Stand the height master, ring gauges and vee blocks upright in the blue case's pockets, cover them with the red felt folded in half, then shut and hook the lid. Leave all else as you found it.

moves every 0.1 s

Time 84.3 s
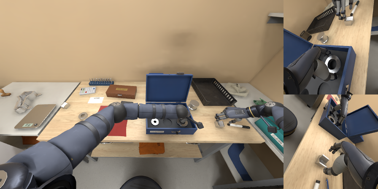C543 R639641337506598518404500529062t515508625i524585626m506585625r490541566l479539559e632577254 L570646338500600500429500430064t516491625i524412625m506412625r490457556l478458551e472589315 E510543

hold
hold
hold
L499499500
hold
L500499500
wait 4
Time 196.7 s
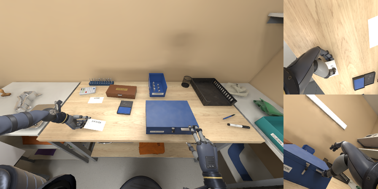C543 R561615299500550586501414550086t515496624i524597626m506598626r490541566l478539560e635581239 L405650344584542535543410504024t515473624i524433626m507434626r490460566l478461559e367557265 E510543

L488499501
L482497501
L479496501
L479492500499502502500
L481484498497507506500
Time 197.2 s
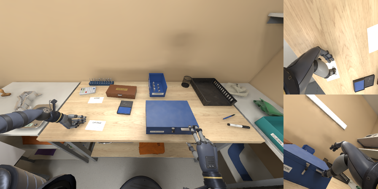C543 R561615299500550586501414550086t515496624i524597626m506598626r490541566l478539560e635581239 L396648344584543534544410504024t515473624i524433626m507434626r490460566l479461559e366557264 E510543

L484476497496512509500
L487473496495514511500
L489473495495513511500
L489474495495513511500
L490474495495514512500
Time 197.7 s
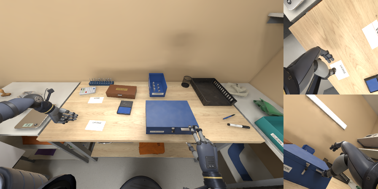C543 R561615299500550586501414550086t515496624i524597626m506598626r490541566l478539560e635581239 L388636341580559513559419500024t515473624i524433626m507434626r490460566l479461559e365556260 E510543

L490473495494515512500
L492478496495512509500
L497489499
hold
hold
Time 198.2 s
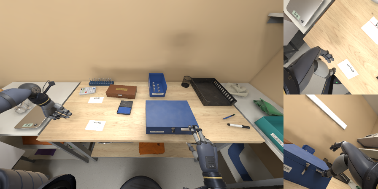C543 R561615299500550586501414550086t515496624i524597626m506598626r490541566l478539560e635581239 L384627339571570494570429494024t515473624i524433626m507434626r490460566l479461559e366555261 E510543

L500500500
hold
hold
hold
hold
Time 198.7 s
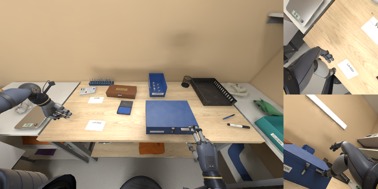C543 R561615299500550586501414550086t515496624i524597626m506598626r490541566l478539560e635581239 L384627339571570494570429494024t515473624i524433626m507434626r490460566l479461559e366555261 E510543

hold
hold
hold
hold
hold
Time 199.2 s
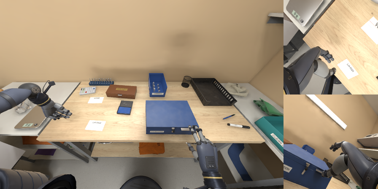C543 R561615299500550586501414550086t515496624i524597626m506598626r490541566l478539560e635581239 L384627339571570494570429494024t515473624i524433626m507434626r490460566l479461559e366555261 E510543

done
